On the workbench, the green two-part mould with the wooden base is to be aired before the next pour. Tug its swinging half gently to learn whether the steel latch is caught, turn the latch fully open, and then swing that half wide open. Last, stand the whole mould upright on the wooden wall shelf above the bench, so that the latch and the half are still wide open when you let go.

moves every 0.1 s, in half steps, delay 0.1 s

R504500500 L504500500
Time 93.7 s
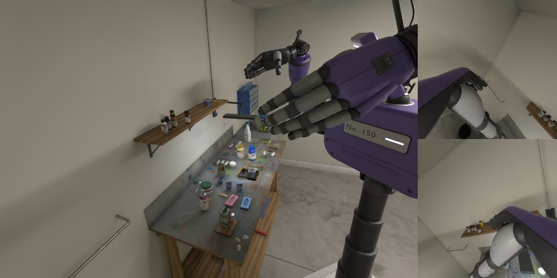C523 R579537584450548428416493554168t526482716i537682718m507683719r478684713l451681680e674614668 L552536391447552566574491567168t526519716i537318718m507317719r478316713l451319680e653565276

R504492501e492478503 L504492501
R504482501e510462502 L504482501e486504503
R506468502e520446499 L506466502e483490504
R506454502e520434499 L507452503e483476504
R506444502e510424502 L506444502e484468507
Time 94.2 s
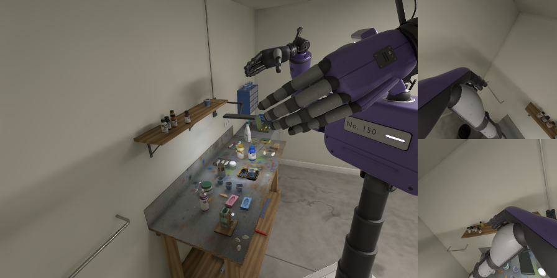C523 R579533584450548428416493553168t526482716i537682718m507683719r478684713l451681680e679610668 L552531391447552567574490567168t526519716i537318718m507317719r478316713l451319680e653562276

R503448503e501428503 L504446501e484470507
R503452503e497434503 L503452503e486474503
R501454503e497438501 L503454503e488474502
R504454501e497438503 L504454501e488476502
R506456502e492440503 L506454500e488478502
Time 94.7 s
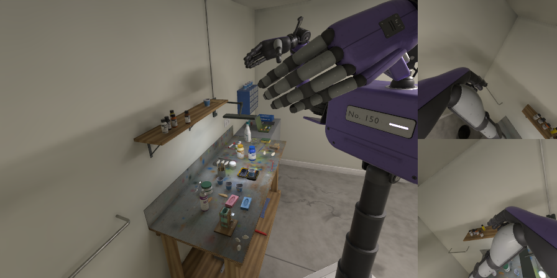C523 R578519584450549428416493554168t526482716i537682718m507683719r478684713l451681680e685595667 L552518391447552567574490567168t526519716i537318718m507317719r478316713l451319680e652550277

R506456502e492440503 L504456500e488480502
R504460501e493442502 L504460501e489482500
R504466501e497446501 L503466503e489484500
R504476501e500454500 L504474501e490490498
Re495468502
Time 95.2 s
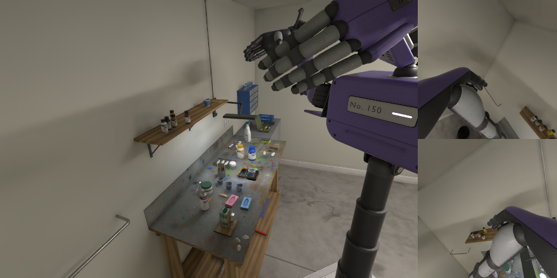C523 R579509584450549428416493553168t526481716i537682718m507683719r478684713l451681680e689584666 L552508391447552566574490567168t526519716i537318718m507317719r478316713l451319680e651540277

hold
R504498501
hold
hold
hold
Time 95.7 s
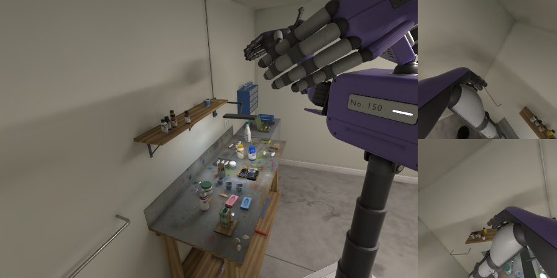C523 R578509584450548428416493554168t526481716i537682718m507683719r478684713l451681680e691582666 L552507391447552567574490567168t526519716i537318718m507317719r478316713l451319680e651539277

Ri501500500r500496501 L506496502
Ri502500500m501500500r500457500l501482508
R503498503i504500500m503500500r502405470l507431507
Rm504500500r504400425l512394470
Rr504438407l510413424
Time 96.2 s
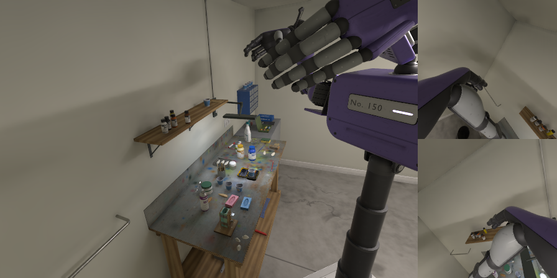C523 R579509584450548428416493554168t526481716i540682718m509683719r479607698l455631691e691582666 L552507391447552567574490567168t526519716i537318718m507317719r478316713l451319680e651538277

Rr502482438l505461425
Rr501499476l500497461
Rr500501495l500504489
Rl501502494
Rr500500499 Li498500500m500515500r500504501
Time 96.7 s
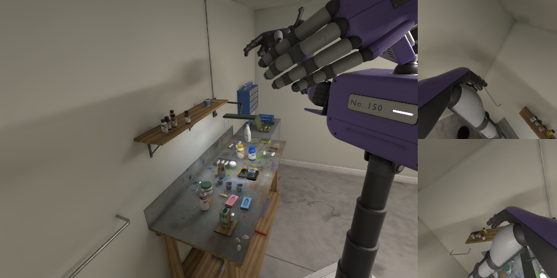C523 R579509584450548428416493554168t526481716i541682718m511683719r482571617l462569609e691582666 L552507391447552567574490567168t526519716i537318718m507317719r478316713l451319680e651538277

Li495500500m500553489r500543500l501518508
Rl501499498 Li492500499m502591453r502595470l507569507
Li492500499m503584427r504600425l512606470
Li496499500m500547428r504563415l510587424
Li496498499m501515459r502518439l505539425
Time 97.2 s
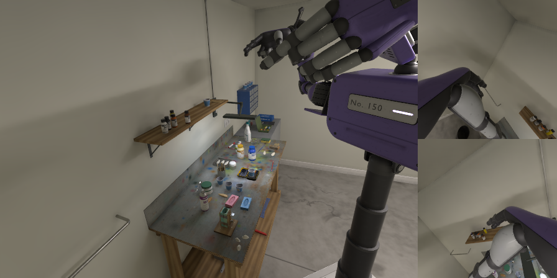C523 R579509584450548428416493554168t526481716i541682718m511683719r483570616l463568605e691582666 L552507391447552567574490567124t526519716i529319718m509417658r481424659l460415669e651539277

Li498501500m502502485r501502475l500503461
Li499496499m501500495l500496489
Rt500501500i501498501m500499500 Lt500499500i499502500r500499496l501499493
R500510500498498499500t500509502i501488501m500491500 L502510507503498497500t500491502i500511501
R492530499496494499500t500514502i500485501m500488500 L499528514510496491500t500486501i500514501
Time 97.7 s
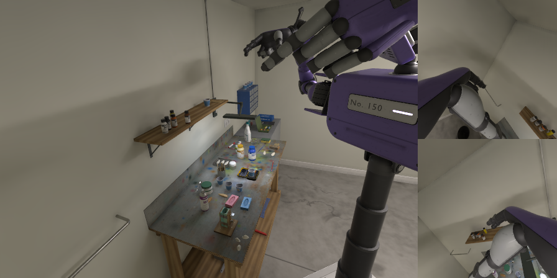C523 R578509584450548428416493554168t526481716i542681719m511683719r483570616l463568604e691582666 L552507391447552567574490567119t527518716i526322719m511423630r483430617l463431606e651538277

R480554496495490496500t500514501i500489500m500488500 L493552528517492485500t500485501i500513500
R469572496491486494500i500490499m500488500 L486572535521490478500t500489500i500512500
R465582497490484492500i500489500m500488500 L484584541523488475500t500488500i500513500
R467586498492484493500i500489500m500488500 L486586542524488473500t500488500i500513500
R470584495492486493500t500503498i500488500m500488500 L489584539524488473500t500488500i500512500
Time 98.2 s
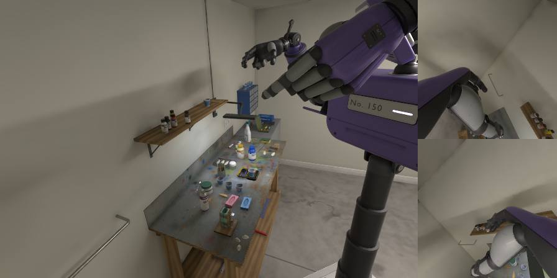C523 R571526581463545419409500541136t527499719i541658719m511662719r483570616l463568604e693594664 L548525398449548571563465569085t527496718i527346719m511423630r482429616l463432605e645544280

R470584490493488495500t500510500i500489500m500488500 L492582538524488473500t500489500i500512500
R466584489493488495500t500512500i500488500m500488500 L492582538522488472500t500490500i500512500
R464584488496490494500t500512500i500488500m500488500 L489584539522488472500t500490500i500512500
R462584487496492494500t500511500i500488500m500488500e483500504 L486584540521488474500t500490500i500512496
R464582482498492495500t500511500i500488500m500488500e476496508 L489584539523488475500t500490500i500512489
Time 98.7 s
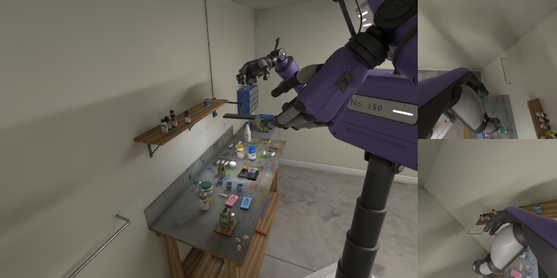C523 R562548577479540411403506525103t527512718i541639719m511642719r483570616l463568604e696607660 L545548409451544575542436564058t527479718i527365719m511423630r482429616l463432605e635554285

R466580478498494493500t500511500i500488500m500488500e474488511 L490582537523486475500t500490500i500507491
R466580476501496492500t500511500i500488500m500488500e473478515 L492584538521486474500t500490494i500503493
R466578476503496493500t500511500i500488500m500488500e465472518 L492582538521486474500t500490488
R465578475505496493500t500511500i500489500m500488500 L491582539521486474500t500499500i500504498m500501499r500500499l500500499
R465578473505498493500t500511500i500494500m500495500 L491582539521484474500t500493504i501510497m500500495r500500495l501499496
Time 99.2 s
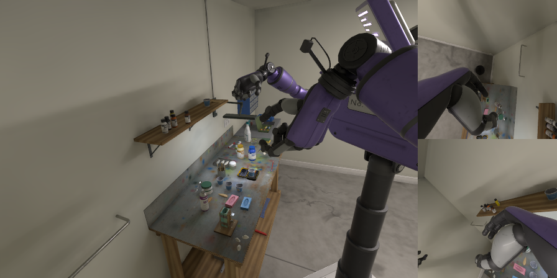C523 R553570570491538408402512514066t527529718i541620720m511623719r483570616l463568604e694611659 L541570419449538577516416552036t527462710i527376708m511423630r482429616l463432605e628568290

R464578471507498494500t500511500i500496500m500495500 L492582538521484474500t499498495i499499500m500500501r500501500l501500500
R467576470507498492500t500512500m500496500e445458526 L493582538523484475500t499498492i499496501m500500502r500500502
R467576470509498493500t500506500i500499500m500499500e436454526 L492582538522484477500r500500503l500500502
R466576467511500494500t500506499i500496499m500496499r500500498l500500498e431448527 L491582539520482476500t500501497
R466576467512500492500t499504500i500500499m500499500r500500499l501500500e424444528 L493582540521482474500t500499499
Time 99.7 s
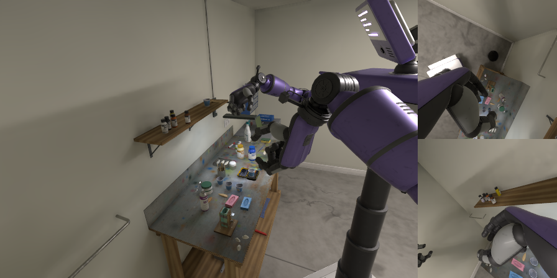C523 R543591561500542409402517507045t527544718i541614720m511616719r483570616l463568604e688606662 L537593429445534576487407533036t526462707i527376708m511424630r483430616l463432604e624585297

R466574467512500492500t500506499i500498499m500497499l500500499e414440526 L493580540520482476500
R466574467514500493500t501513497i499495499m500494498r500501496l500501496e409440524 L493580540520482476500
R465572465516500493500t500502500i500501501m500499500r500500501l500500501e403442522 L493580540520482476500
R464572466516500493500t500506499i500499500m500498500r500501498l501500498 L493582538520482476500
R464574466516500493500t499494502i501505501m500505502r500500503l501500503 L493582538521480478500
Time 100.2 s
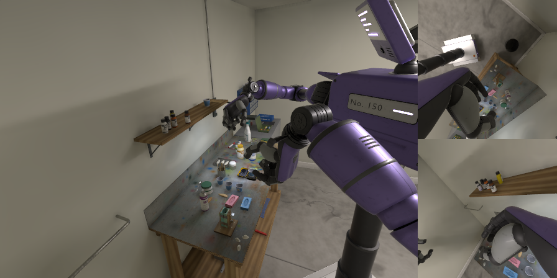C523 R533611551508551414403524505032t527554716i541611719m511611718r483570614l463569603e674597667 L534616440439534572461409510034t526460706i527376708m511424630r483430616l463431604e622602304

R463572464516502493500 L493580538521480478500
R463570462517502494500l500500502e376446503 L493580540520480476500
R463570462517500494500e373446499 L493578540520480476500
R463570462517500494500e366450490 L491580539520478478500
R467574459520500493500 L493582540520478478500
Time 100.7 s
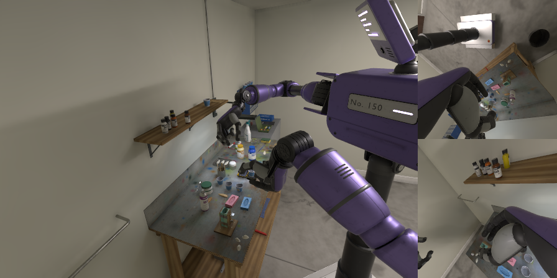C523 R523632541516560422405531504040t526550718i542615719m511615720r483570615l463569604e652585669 L531638451433535566441421483034t526460706i527376708m511424630r483430616l463431604e624621312

R465568458519502495500 L493578538520478478500
R469570458519502495500 L496580537520480478500
R469570460520502497500 L495578539521478480500
R469572460520502497500 L491578539519478479500
R469574458520502497500 L493578540519478479500
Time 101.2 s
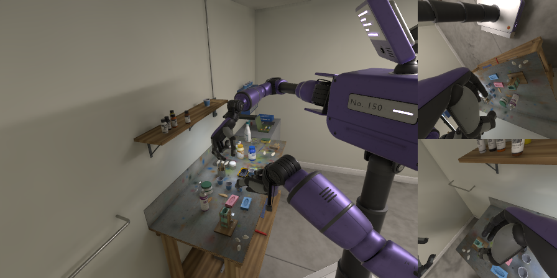C523 R514652531523571433407537508040t526549718i542615719m511615720r483570615l463569604e626576664 L528660461428540557432441456034t526460706i527376708m511424630r483430616l463431604e629639322

R471574459522502498500 L493578540519476479500
R473572459523504501500 L493580538519476479500
R474572462523504501500e370478425 L493578538521476480500
R474574462523504502500e374480422 L493576538521476480500
R472576463522504504500e380486418 L493578540518476481500
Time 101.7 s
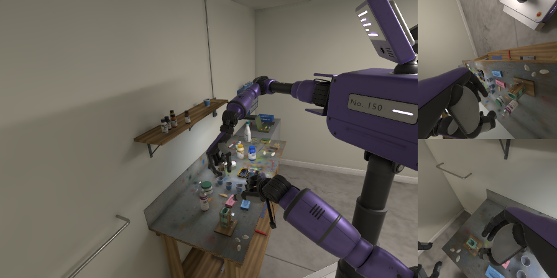C523 R506673521526581447409539515040t526549718i542615719m511615720r483570615l463569604e599570652 L525683472426547549434466433034t526460706i527376708m511424630r483430616l463431604e636654333

R475578464521504506500e384498411 L491578539518476481500
R476578467520504508500e394504413 L493578540518474481500
R480572469516502508500e403510412 L494574536516474481500
R483568472513502510500 L496564533515478484500
R487558478512502509500 L496554526513482488500
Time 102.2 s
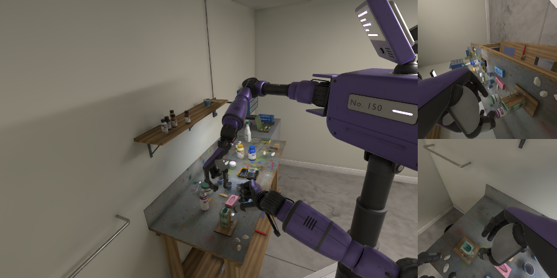C523 R499694513523589461408533522040t526549718i542615719m511615720r483570615l463569604e576570636 L522704482427555540448491415034t526460706i527376708m511424630r483430616l463431604e644668348

R491546484508502507500 L498544521510484491500
R495526490 L499524513506490496500
R501510498500500504500
R502498501
R502496501
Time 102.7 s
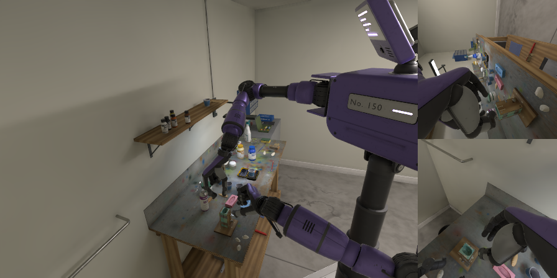C523 R496703510519592465407528523040t526549718i542615719m511615720r483570615l463569604e569573628 L521713486427557536456500410034t526460706i527376708m511424630r483430616l463431604e649673355

hold
hold
hold
R506498502 L504496501
hold
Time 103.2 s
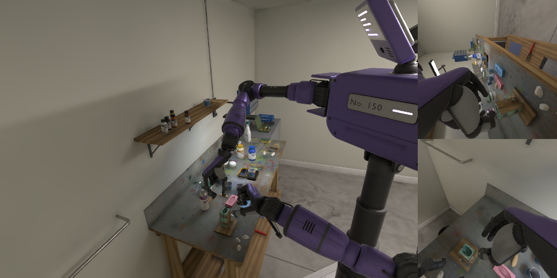C523 R496703510519592465407528524040t526549718i542615719m511615720r483570615l463569604e569573628 L521712486427557537455500410034t526460706i527376708m511424630r483430616l463431604e649673355

R506498502
hold
hold
R501506496 L497502501
R498516488 L491510505
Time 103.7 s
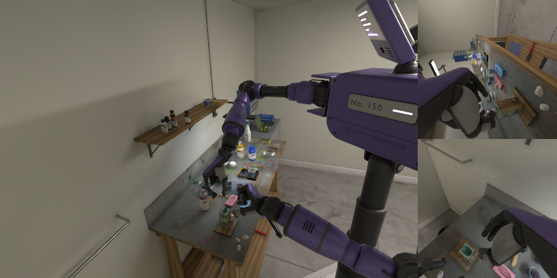C523 R497703510518592465407528524040t526549718i542615719m511615720r483570615l463569604e569573628 L521712486427557536456500410034t526460706i527376708m511424630r483430616l463431604e649673355

R494532478 L481524510
R489544472e450518437 L471532514
R490548470 L466536516
R491544473 L466536516e450468528
R495536481 L472534517e444460517
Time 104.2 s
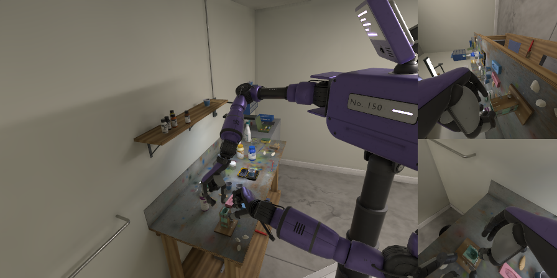C523 R494714504520592465407529523040t526549718i542615719m511615720r483570615l463569604e563576621 L513720489427557537455500411034t526460706i527376708m511424630r483430616l463431604e645671361

R498528488 L474524511e449460514
R500524496 L484516509e460468521
R503522497 L489510506500500500500e468474522
R504520500 L493504506e473478519
R504522500 L497504503e476482516
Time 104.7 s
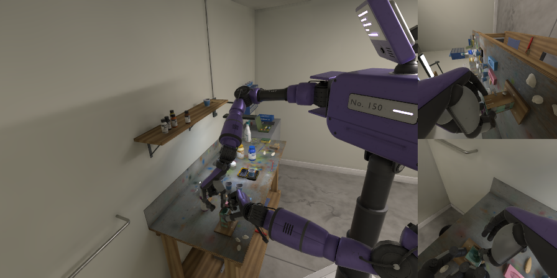C523 R492719501520591465407529523041t525548718i542615719m511615720r483570616l463569604e560580616 L507726492426557536456500410034t526460706i527376708m511424630r483430616l463431604e636664362

hold
Rt502502500
Rt502503500 L503498499
R509520499t503504500 Lt501498497i502504493
Rt503504500 Lt502496492i502505491
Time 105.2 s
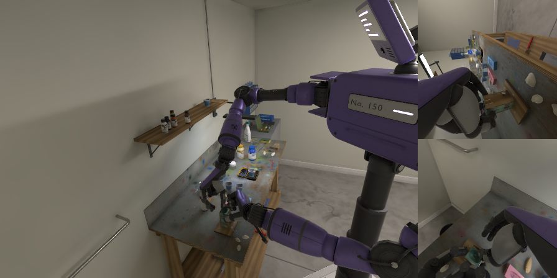C523 R492720501521591465408530523042t525547718i542615719m511615720r483570616l463569604e559580615 L506727492426557536456500410034t526460706i527376707m511424630r483430616l463431604e634662362

Rt503505500 L500498500t502496492i502504492
Lt501497493i501504497
Lt500500502i500504499
Rt503505500 Lt499500504i500502499r500500499
Rt503506500 Lt500493503i501506498m500500495r500499496l501500497
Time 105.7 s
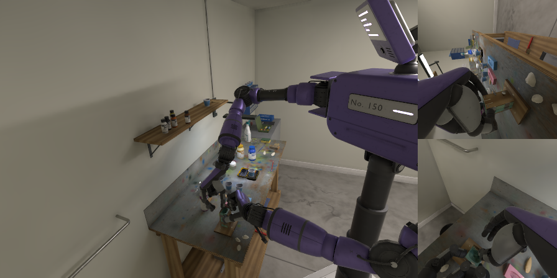C523 R492720501521591465408531523041t525548718i542615719m511615720r483570616l463569604e559580615 L506727492427557537456500410028t528457699i529382698m511424630r483430616l463431604e634662362

Rt504506500 Lt501486498i502510496m500501494r500500495l501499495
Lt501485496i501511496m500501494r500500495
Rt504506499 L503498499500502500500i502514495m500500494r500500495l501499496e485488516
L504498500500504500500t502486491m500500494r500499495l501499496e482484512
L505498498500504500500t502486492m500500495r500499495l501499496e481482510
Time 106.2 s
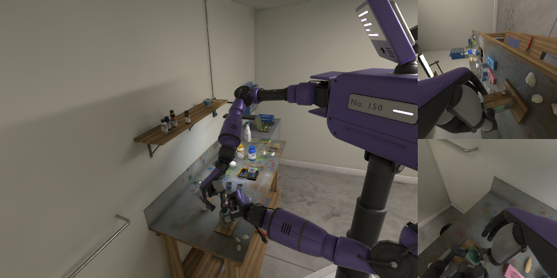C523 R492719501522591465408531523041t526548718i542615719m511615720r483570616l463569604e559579615 L506727492426557537456500410025t528455701i529383698m511424621r483430609l463430598e633662362

Rt504507499 L506498496498506499500i502513496m500500495r500499495l500499496e479482509
L509496495498506499500t502486495m501500495r499499495l500499496e480482507
Lm501500495r499499495l500499496e484484509
Rt504508499 L509496495t501486495m500499496r499499496l500499496
Lm500498497r500498497l500499497
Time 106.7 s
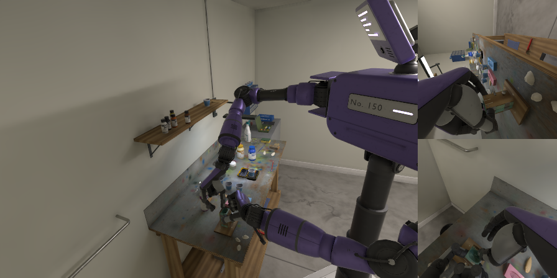C523 R492720501522591465408531523041t526548718i542615719m511615720r483570616l463569604e559579615 L506727492428557539453500412025t529455698i529384698m512424613r483428601l462428591e630658360

hold
Lm500498498r500497499l500499499
Rt504509498 L504498500500500500500
hold
hold
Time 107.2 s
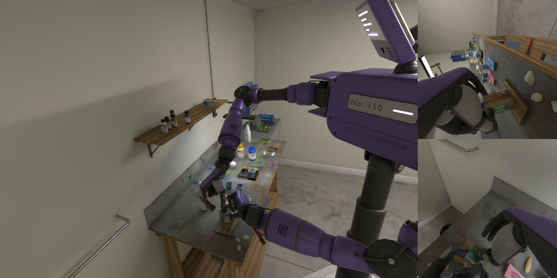C523 R492720501522591465408531523041t526548718i542615719m511615720r483570616l463569604e559579615 L506727492428557539453501412026t529455697i529384698m511421610r483425598l461427589e630658360

hold
Rt504509499
L504498500500500500500
hold
hold
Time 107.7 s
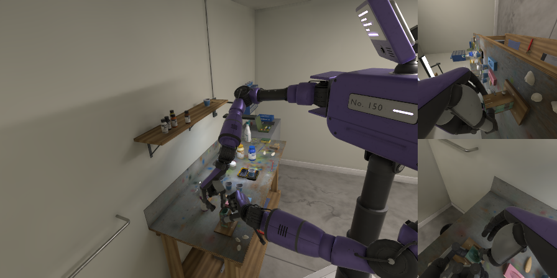C523 R493720501522591465408531523040t526549717i542615719m511615720r483570616l463569604e559579615 L506727492428557540453501412026t529455697i529384698m511421609r483425598l461427589e630658360

hold
Lt501490497i502509496r500499499
Rt504510499 Lt500497499i500503499r501500500l499500500
Lt500500499i500499500
Lt499502505i500498500
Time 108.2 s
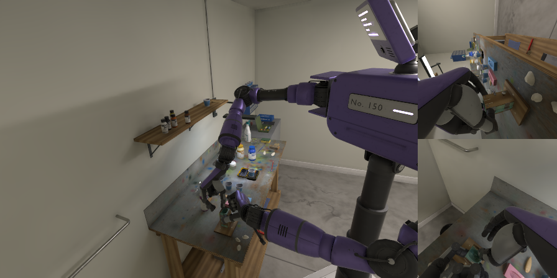C523 R493720501522591465408531523040t526549718i542615719m511615720r483570616l463569604e559579615 L506727492428557540453501412027t528456697i529384698m511421609r483425598l460427589e630658360

Lt500501508i499497500
Lt501504511i499496503
Lt499502508i499496508m500502509r499500505l501501502
L497498501t499504502i498497508m500501510r499502506l503505506
Lt497501498i499497505m500501510r499503512l503504511
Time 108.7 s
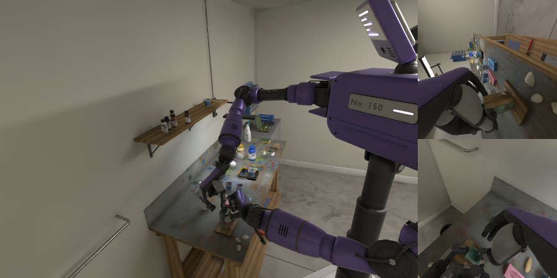C523 R493719501522591465408531523040t526549718i542615719m511615720r483570616l463569604e559579615 L507727492428557540452501412034t528460709i527377704m511423614r483426601l460427590e630658360

Lt497501497m499500510l501502506
L503498497t499500498i500499501m499501509r499499506l501500503
L511498494t501500498m500501507r500500504l501500503
L521496489497498501500t502497496i502505492m500500504r500502505l501501506
L533496487497496501500t503489490i503512490r500502504
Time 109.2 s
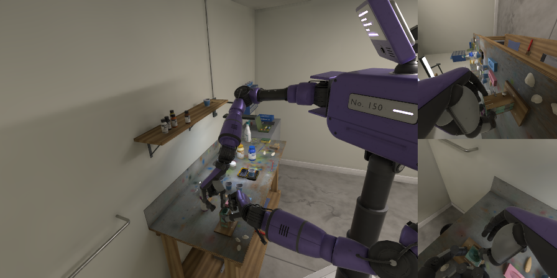C523 R493719501522591465408531523040t526549718i542615719m511615720r483570616l463569604e559579615 L508727492428557539453501412035t527461706i527375707m511424629r483428613l463431600e630658359

L539496488501496498500t502488490i502511492
L537500493509496495500t501494498i499498500
L528506500513498490500t500499500i500502498m500500498r500500498l501500499
L517514505517500485500t500500499i501503498m500500495r500499495l501499496
L510516508520502482500t500499497i501508499m500500501r500501500l501500500
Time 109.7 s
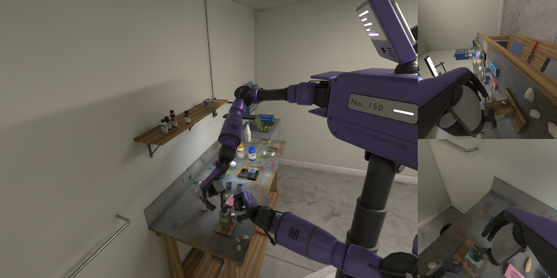C523 R493719501522591465408531523040t526549718i542615719m511615720r483570616l463569604e559579615 L516727490429558540456508410022t529452699i529384698m511424629r483430615l463432603e636662351

L512518509522502483500t501493498i500504501r500500502l500500502
L512516509521500485500t500502500i500501500m500500503
L511518511519500484500t501491497i501510496m500500497r500499497l500499498
Rt504509498 L506518511517500485500t500497500i500502500m500500501r499500500l501500500e493502551
L495516513513498490500t501495498i501503499m500500499r500500499l501500499e477488547
